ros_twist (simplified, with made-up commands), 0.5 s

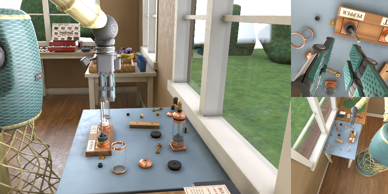R 544 -219 1035, 0 0 -100, -7 100 0, 28. Base. Camera 711 -1111 1310, -3 95 -30, 100 4 1

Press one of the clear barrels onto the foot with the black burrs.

twist: {linear: {x: 0.082, y: -0.177, z: -0.096}, angular: {x: 0.01, y: 0.00, z: -0.01}}
gripper: {position: 0.070}
cmd_vel: {linear: {x: 0.000, y: 0.000}, angular: {z: 0.000}}
